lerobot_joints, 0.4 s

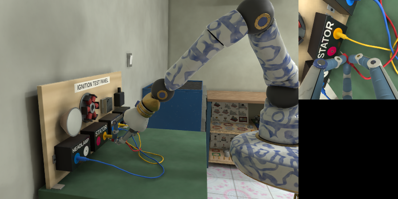R joints -57 42 -43 110 18 3 -157, 626 144 86, 66 -13 -74, -73 13 -67, 8, tips 0 -14 146, 11 3 144, -10 2 144. Torso joints 531. Base. Camera 339 888 378, 22 -96 -18, -97 -23 0
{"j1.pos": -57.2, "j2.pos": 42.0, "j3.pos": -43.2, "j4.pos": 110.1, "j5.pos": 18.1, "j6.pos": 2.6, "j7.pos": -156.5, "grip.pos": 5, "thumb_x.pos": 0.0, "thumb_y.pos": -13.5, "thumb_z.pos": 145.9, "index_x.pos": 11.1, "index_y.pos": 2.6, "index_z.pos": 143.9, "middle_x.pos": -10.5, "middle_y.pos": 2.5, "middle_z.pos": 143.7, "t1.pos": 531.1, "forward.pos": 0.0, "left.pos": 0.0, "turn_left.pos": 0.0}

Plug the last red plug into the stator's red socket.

{"j1.pos": -38.8, "j2.pos": 37.1, "j3.pos": -25.0, "j4.pos": 109.9, "j5.pos": -3.8, "j6.pos": -4.8, "j7.pos": -153.8, "grip.pos": 0, "thumb_x.pos": 0.0, "thumb_y.pos": -12.6, "thumb_z.pos": 145.5, "index_x.pos": -1.0, "index_y.pos": 0.9, "index_z.pos": 137.3, "middle_x.pos": 1.4, "middle_y.pos": 0.7, "middle_z.pos": 137.1, "t1.pos": 532.1, "forward.pos": -0.1, "left.pos": 0.1, "turn_left.pos": 0.0}
